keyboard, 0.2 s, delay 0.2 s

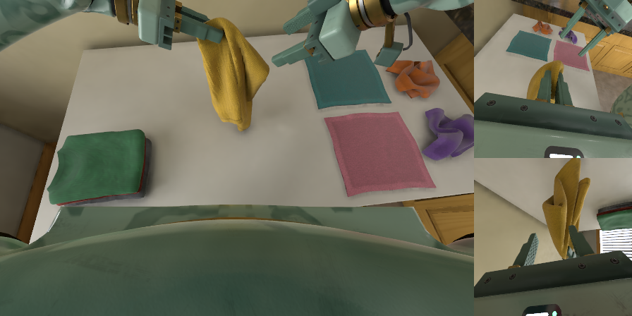R 88 222 308, -54 73 42, -33 27 -90, 56. L -41 221 337, 90 42 9, 11 -1 -99, 8. Base. Head 0 69. Camera 1290, 0 93 36, 100 0 0

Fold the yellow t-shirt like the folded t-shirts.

R> a3 f6 s1 i3 e5 j1 L> a1 r2 w7 x2
